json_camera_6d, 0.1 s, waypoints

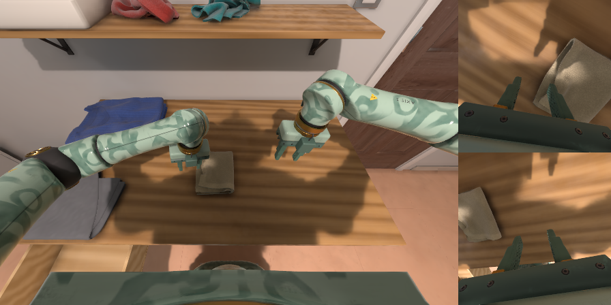R 171 10 491, -10 57 81, 99 5 9, 45. L -136 46 569, -20 54 82, 95 -10 30, 48. Base. Head 0 54. Camera 1328, 0 -58 -81
{"right": {"position": [0.171, 0.010, 0.491], "rotation": [-0.007, -0.817, 0.577, 0.995, 0.054, 0.089], "gripper": 0.045}, "left": {"position": [-0.136, 0.046, 0.569], "rotation": [-0.241, -0.838, 0.489, 0.950, -0.099, 0.298], "gripper": 0.048}, "base": [0.000, 0.000, 0.000], "head": [-0.001, 0.948]}

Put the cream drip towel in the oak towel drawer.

{"right": {"position": [0.171, 0.010, 0.491], "rotation": [-0.007, -0.817, 0.577, 0.994, 0.055, 0.089], "gripper": 0.045}, "left": {"position": [-0.067, 0.036, 0.573], "rotation": [-0.096, -0.829, 0.551, 0.975, 0.033, 0.219], "gripper": 0.048}, "base": [0.000, 0.000, 0.001], "head": [-0.001, 0.943]}
